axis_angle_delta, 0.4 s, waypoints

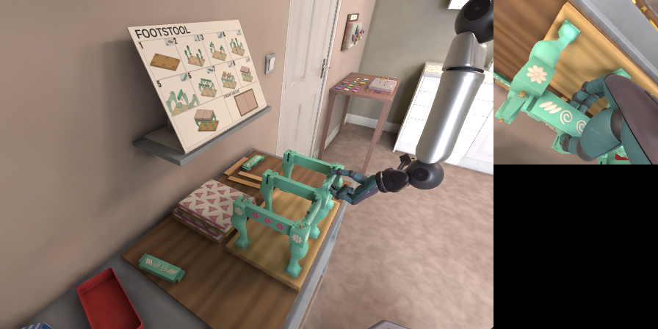R 474 -180 205, 98 -20 0, -1 -2 -100, 33, tips 15 21 124, 24 70 125, 6 70 125, -10 43 56, -22 42 51. Base. Camera 506 487 659, 30 -78 -55, -93 -36 1

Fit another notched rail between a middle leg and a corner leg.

position: 0.0 -0.1 -0.9; rotation: 0.80 -0.32 -0.51 1.0; gripper: 1.8; thumb: 0.1 1.7 -0.4; index: -0.1 -0.8 -0.2; middle: 0.0 -0.8 -0.3; ring: 0.0 -0.1 0.0; little: 0.1 -0.1 0.1
base: 0.0 0.0 0.0
